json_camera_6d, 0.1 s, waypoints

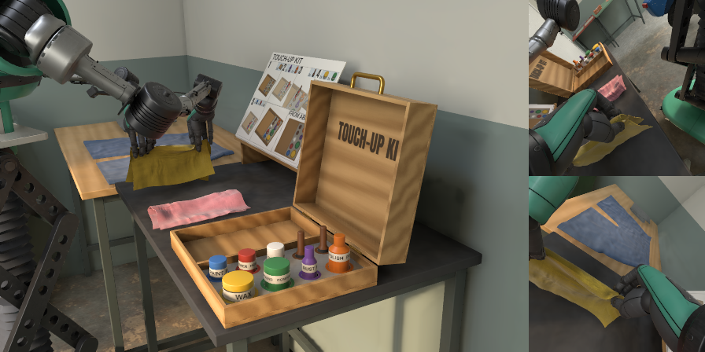R -200 -85 1546, 3 95 31, -39 -27 88, 0, tips 13 43 123, 20 56 126, 3 54 126, -13 48 122, -28 50 109. L -360 -68 1461, 5 95 30, -42 -26 87, 0, tips 16 -41 123, 22 -54 126, 5 -54 125, -13 -49 122, -28 -50 109. Base. Camera 509, -3 -95 -31
{"right": {"position": [-0.200, -0.085, 1.546], "rotation": [-0.920, 0.151, -0.362, -0.391, -0.272, 0.880], "gripper": 0.000, "thumb": [0.013, 0.043, 0.123], "index": [0.020, 0.056, 0.126], "middle": [0.003, 0.054, 0.126], "ring": [-0.013, 0.048, 0.122], "little": [-0.028, 0.050, 0.109]}, "left": {"position": [-0.360, -0.068, 1.461], "rotation": [-0.904, 0.170, -0.391, -0.424, -0.257, 0.869], "gripper": 0.000, "thumb": [0.016, -0.041, 0.123], "index": [0.022, -0.054, 0.126], "middle": [0.005, -0.054, 0.125], "ring": [-0.013, -0.049, 0.122], "little": [-0.028, -0.050, 0.109]}, "base": [0.000, 0.000, 0.000]}

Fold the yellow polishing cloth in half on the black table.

{"right": {"position": [-0.192, -0.094, 1.530], "rotation": [-0.922, 0.149, -0.357, -0.385, -0.269, 0.883], "gripper": 0.000, "thumb": [0.021, 0.075, 0.105], "index": [0.019, 0.035, 0.116], "middle": [0.005, 0.042, 0.120], "ring": [-0.013, 0.050, 0.122], "little": [-0.027, 0.050, 0.109]}, "left": {"position": [-0.354, -0.068, 1.443], "rotation": [-0.904, 0.162, -0.395, -0.426, -0.267, 0.864], "gripper": 0.000, "thumb": [0.020, -0.075, 0.104], "index": [0.019, -0.030, 0.115], "middle": [0.005, -0.045, 0.121], "ring": [-0.013, -0.047, 0.121], "little": [-0.027, -0.050, 0.109]}, "base": [0.000, 0.000, 0.000]}
